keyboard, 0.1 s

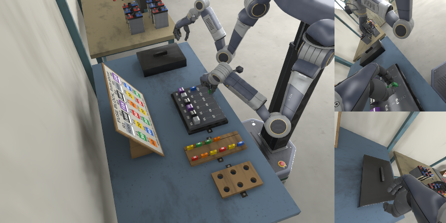R 20 825 1308, 0 100 -1, -96 0 30, 30, tips 15 25 124, 21 69 125, 4 69 125, -12 70 122, -28 72 109. L 151 880 909, 1 100 1, 29 1 -96, 4, tips 15 -37 124, 23 -56 125, 7 -56 125, -10 -43 56, -22 -41 51. Base. Camera 993, -6 75 66, 100 8 0

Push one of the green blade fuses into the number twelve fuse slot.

L> a9 f1 w22 x4
